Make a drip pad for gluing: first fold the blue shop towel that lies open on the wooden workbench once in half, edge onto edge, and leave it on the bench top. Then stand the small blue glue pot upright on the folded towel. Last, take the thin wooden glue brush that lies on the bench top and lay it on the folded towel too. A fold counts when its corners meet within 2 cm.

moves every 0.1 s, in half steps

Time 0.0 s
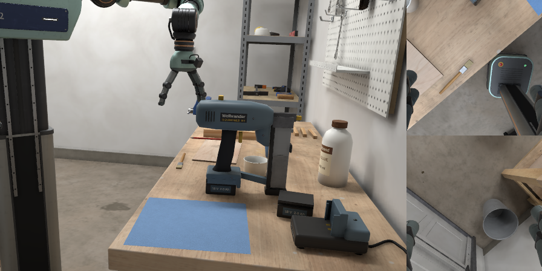C514 R407533369500600500580500560126t500425646i512574647m488574647e361499430 L485544524500600500420500440126t500575645i512426647m488426647e482460599

R496498502 L497496504
L495498504
L486502502498500505500
L471510500496498515500
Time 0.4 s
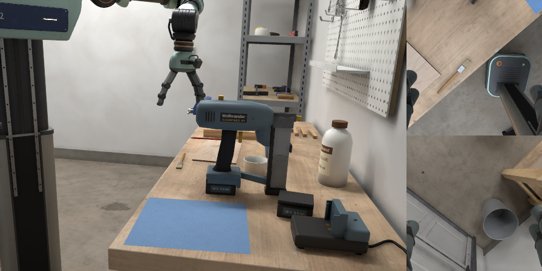C514 R407533369500600500580500560126t500425646i512574647m488574647e361499430 L483545523497600499420497440126t500575645i512426647m488426647e482459599

L457516498493496523500
L442522494488494532500e496526506
L431522488486492540500e491530513
L423520483482488546500e488536517
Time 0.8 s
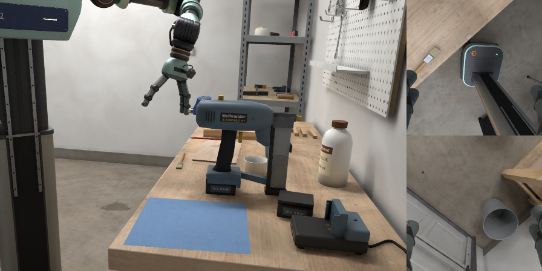C514 R407533369500600500580500560126t500425646i512574647m488574647e361499430 L470550521472595490428472437126t500575645i512426647m488426647e481465601

L421514477476484549500e487540515
L426508473475478549500e483542517
L431502466473472550500e477548522
L445498464472466548500e474548521
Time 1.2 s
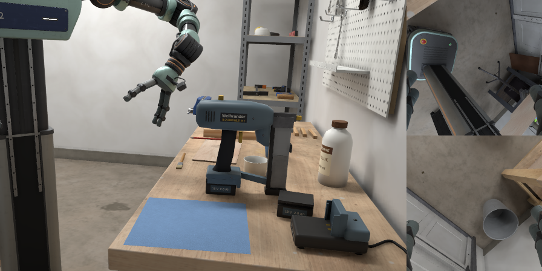C514 R407533369500600500580500560126t500425646i512574647m488574647e361499430 L455551513444575466456438435126t500575645i512426647m488426647e477473605

L461496463471460547500e471546523
L479496465474456543500e467546524
L495498471478454537500
L508504479484454532500
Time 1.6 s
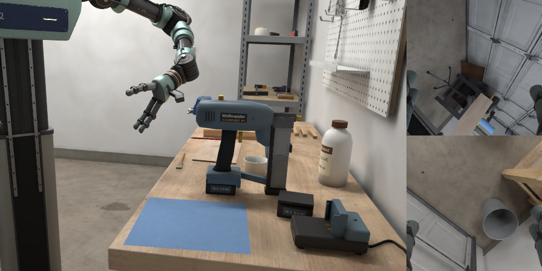C514 R407533369500600500580500560126t500425646i512574647m488574647e361499430 L452551505441549435498419441126t500575645i512426647m488426647e471481610

L517510485489454527500
L523512492492458521500
L522514499495464518500
L521516503497470512500
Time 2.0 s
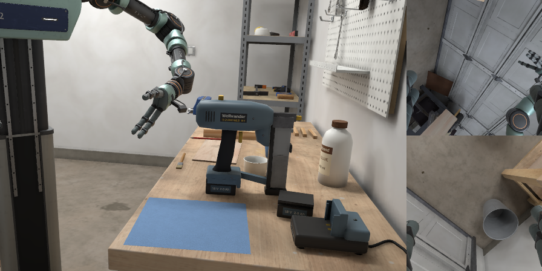C514 R407533369500600500580500560126t500425646i512574647m488574647e361499430 L458554503456537418527418449126t500575645i512426647m488426647e464487614

L515512504500478509500
L509508505500486504500
hold
hold
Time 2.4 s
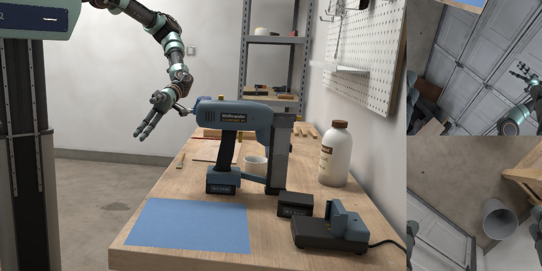C514 R407533369500600500580500560126t500425646i512574647m488574647e361499430 L460556503463535414534419452126t500575645i512426647m488426647e462489616

hold
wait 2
L495494503
L493494503
hold
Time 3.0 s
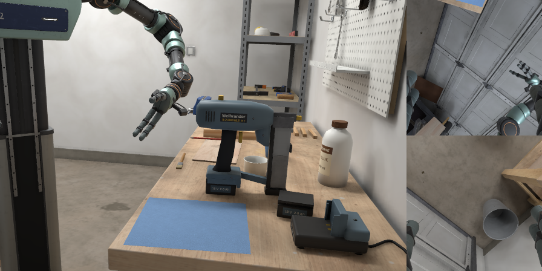C514 R407533369500600500580500560126t500425646i512574647m488574647e361499430 L460555504463535414534419452126t500575645i512426647m488426647e462488615

L496496502501500502500
hold
hold
L500480482494488505500t500492500i500508500m500508500
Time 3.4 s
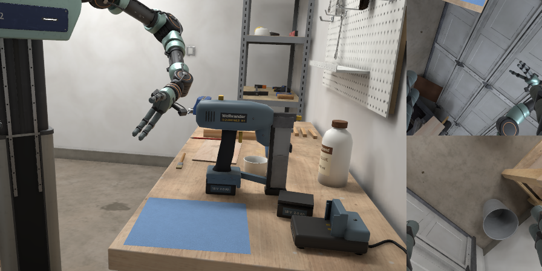C514 R407533369500600500580500560126t500425646i512574647m488574647e361499430 L459555504462535414535420452126t500575645i512426647m488426647e462488615

L503462463490476511500t500488500i500512500m500512500
L506454455487470515500t500489500i500511500m500511500
L508452456488468517500t500491500i500511500m500511500
L514454460489468519500t500493500i500511500m500511500
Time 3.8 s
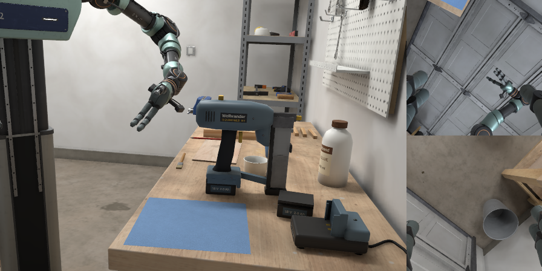C514 R407533369500600500580500560126t500425646i512574647m488574647e361499430 L462547495477525406551421467106t500562646i512439647m488439647e459491616

L518456463491468518500t500494500i500511500m500511500
L520460466492466517500t500494500i500511500m500511500
L521464470493466519500t500494500i500511500m500511500
L525468473495468518500t500493500i500511500m500511500
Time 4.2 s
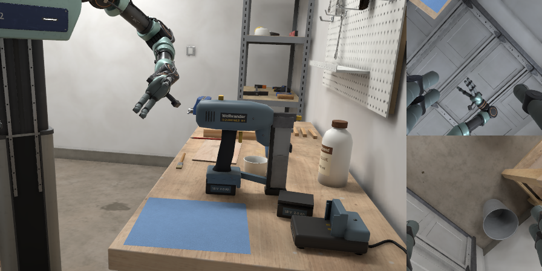C514 R407533369500600500580500560126t500425646i512574647m488574647e361499430 L467539487498518402567427486085t500555646i512453647m488453647e454498617

L524470476497470517500t500492500i500511500m500511500
L514480482500478513500t500491500i500511500m500511500
L509488491502486508500t500491500i500505500m500505500
L509490496501488506500t500491500i500505500m500505500
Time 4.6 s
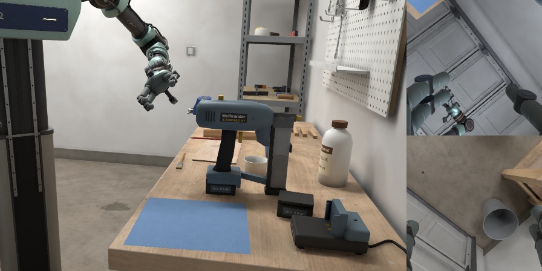C514 R407533369500600500580500560126t500425646i512574647m488574647e361499430 L472535482513518402576435498063t500545646i512465647m488465647e449504615

L509490496500490504500t500491500
L507492497500490504500t500498499i500504499m500504499e496512495
L507492497501490506500t500491498i500509498m500509498
L508490494501490506500t500498500i500501500m500501500
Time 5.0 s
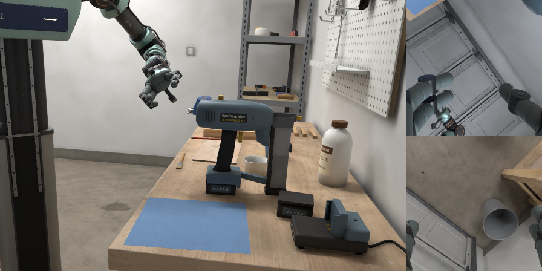C514 R407533369500600500580500560126t500425646i512574647m488574647e361499430 L474534481519518404578438504051t500537645i512469646m488469646e447507614

L516488488503482512500t500491499i500504500m500504500
L525486482506474517500t500500501i500496501m500496501
L526486475509472520500
L523488474511476519500i500496500m500496500
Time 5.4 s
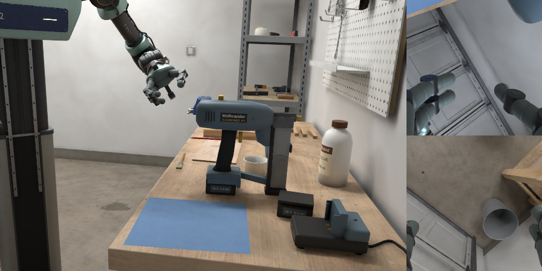C514 R407533369500600500580500560126t500425646i512574647m488574647e361499430 L479531477532525409583447515047t500533646i512469647m488469647e441517608

L521490470512480516500t500501500
L520492466515482513500
L517492461517486512500
L514492458519490513500
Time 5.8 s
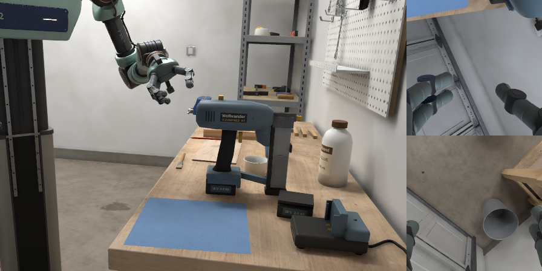C514 R407533369500600500580500560126t500425646i512574647m488574647e361499430 L484530470540538417586454521050t500534646i512467646m488467646e434532590

L510494456519494513500
L508496450522498514500
L504502443526500517500
L503506437530502517500
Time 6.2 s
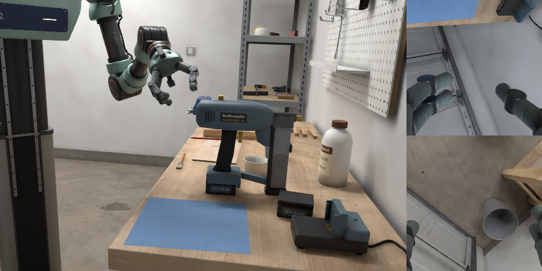C514 R407533369500600500580500560126t500425646i512574647m488574647e361499430 L486530459537555425590460516050t500534646i512467646m488467646e431539562

L500510434533504518500
L500514438533506518500
L498514444534506517500
L497516451535504514500
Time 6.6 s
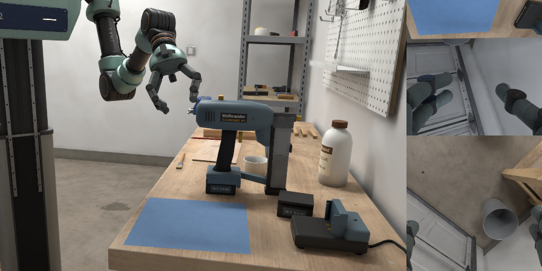C514 R407533369500600500580500560126t500425646i512574647m488574647e361499430 L486534445526575440595470504050t500534646i512467646m488467646e431535533

L498516459536502512500
L500516467536502510500
L501514473537500507500
L501514479536498505500
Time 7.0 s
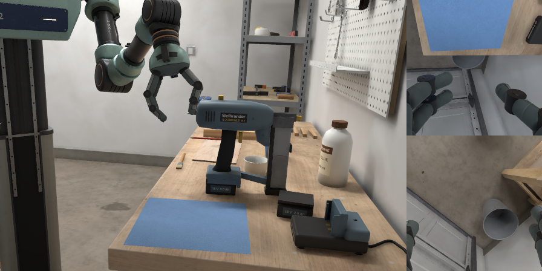C514 R407533369500600500580500560126t500425646i512574647m488574647e361499430 L486538438519590462597478495050t500534646i512467646m488467646e434526515

L502508490521498503500
L500500500507500501500
L500498504
hold
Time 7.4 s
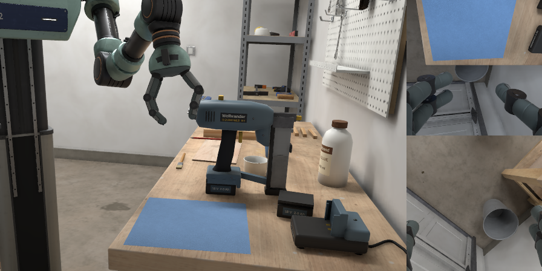C514 R407533369500600500580500560126t500425646i512574647m488574647e361499430 L487540436518594471598480493050t500534646i512467646m488467646e435522510

hold
R498508501e501502497 L499508503e502506499
R498522501e501518497 L498522501e502522499
R499538503e501534497 L498538501e502536499
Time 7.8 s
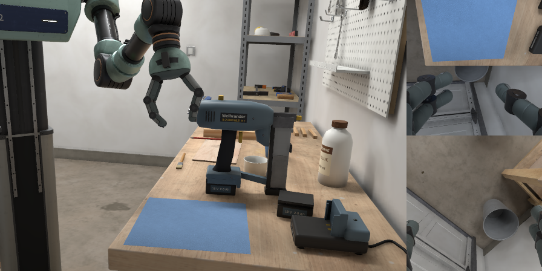C514 R407536369500600500580500560126t500425646i512574647m488574647e361502430 L487542436518594471598479494050t500534646i512467646m488467646e434524510

R499548503e502540499 L499548503e502542499
R499550503e500542500 L499550503e501544502
R499542503e501538497 L499544503e502540499
R499538503e501536497 L499538503e504538498
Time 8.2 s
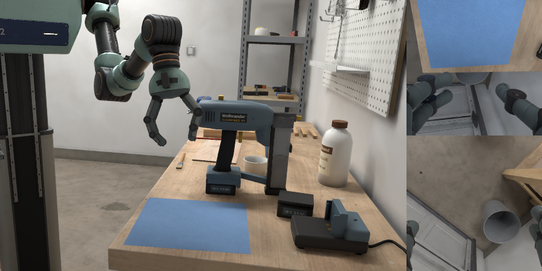C514 R407546369500600500580500560126t500425646i512574647m488574647e361511430 L487553436518594471598480494050t500534646i512467646m488467646e434534511

R497538504e501536497 L499538503e504538498
R497536504e501534497 L499536503e503536496
R499530503e503532496 L499530503e505536496
R499516503e504522494 L499518503e506526493
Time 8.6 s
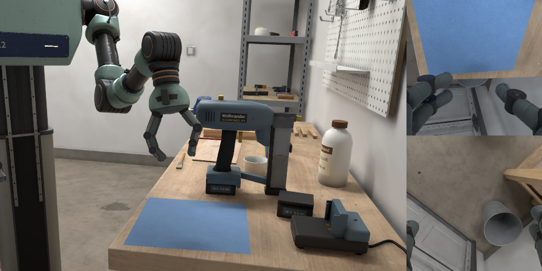C514 R407554369500600500580500560126t500425646i512574647m488574647e361520430 L487561436518594471598480494050t500534646i512467646m488467646e434542511

hold
hold
R497498504
hold
